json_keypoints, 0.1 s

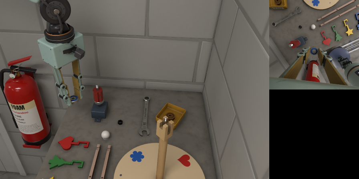R 618 317 157, 1 1 -100, -56 -83 -1, 38. Base. Camera 924 -375 756, -9 78 -62, 99 11 0
{"arm": {"points": [617.5, 316.0, 277.1, 634.6, 340.6, 157.4, 602.1, 292.8, 156.8]}, "base": [0.0, 0.0, 0.000]}

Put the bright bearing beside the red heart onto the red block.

{"arm": {"points": [644.0, 346.4, 307.1, 657.7, 366.6, 187.2, 630.7, 326.9, 187.0]}, "base": [-0.1, 0.1, 0.000]}
